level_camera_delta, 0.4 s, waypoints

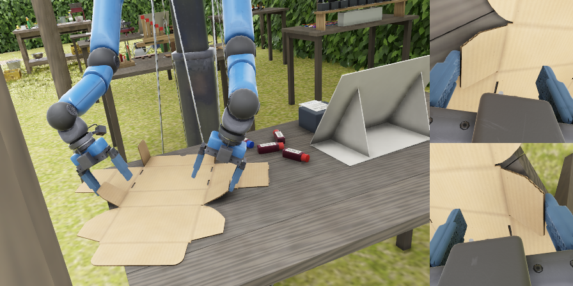R -335 479 927, 42 90 -5, -90 43 11, 94. L -55 479 894, -43 90 5, -90 -43 10, 94. Base. Camera 536, -4 39 92, 99 11 0

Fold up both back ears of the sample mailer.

R527468497500500497499 L472468504500500503499 B500500500
